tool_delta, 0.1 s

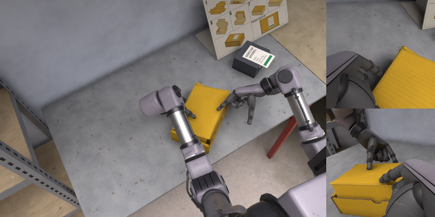R 187 915 493, -37 72 -59, -84 0 54, 72, tips 15 -12 123, 26 106 124, 5 43 75, -11 40 66, -27 38 59. L 19 951 546, 71 70 -9, 32 -43 -84, 66, tips 15 8 124, 25 -101 126, 5 -44 74, -11 -40 66, -27 -38 59. Base. Camera 1028, -7 86 50, 100 8 0

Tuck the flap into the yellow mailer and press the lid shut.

R485498515501500500499t500500500i499499500m500500499r500500500l500500500 L496500509503500502485t493482502i500500500m500500499r500500500l500500499 B500500500
